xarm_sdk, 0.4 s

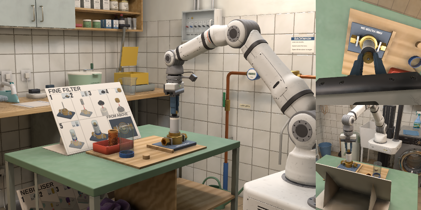R 700 0 168, 0 -1 -100, -48 88 0, 23. Camera -574 1091 441, 78 -61 -15, -62 -79 0
arm.set_servo_cartesian([700.0, 0.4, 167.5, -179.8, -0.4, -151.2])
arm.set_gripper_position(178)

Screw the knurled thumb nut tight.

arm.set_servo_cartesian([699.4, 1.0, 168.2, -179.8, -0.4, -151.1])
arm.set_gripper_position(294)
